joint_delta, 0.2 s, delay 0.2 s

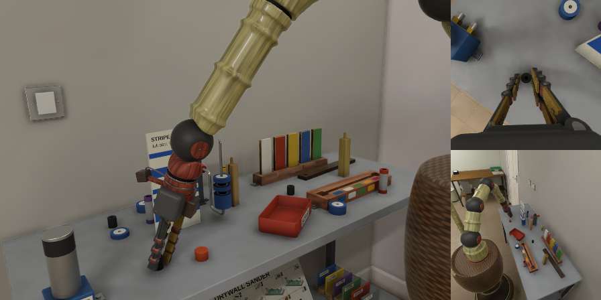R joints -52 41 22 82 -26 17 -135, 511 557 29, 30 18 -94, 52 -86 1, 28. Torso joints 295. Camera -116 905 442, 72 -64 -25, -67 -74 -4

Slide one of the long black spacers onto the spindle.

R500500500500499499501489
